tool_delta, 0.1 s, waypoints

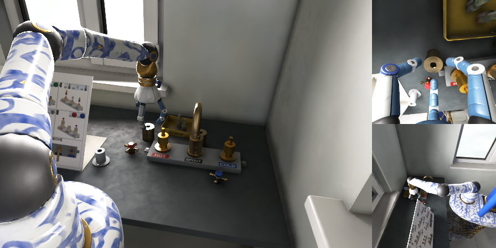R -111 484 800, 1 100 -1, 66 -1 -75, 57, tips 0 -37 147, 32 18 146, -32 18 147. Base. Camera 564, 3 52 85, 100 -6 0

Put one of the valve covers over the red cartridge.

R499500505500500501501t500500500i500499500m500500500 B500500500
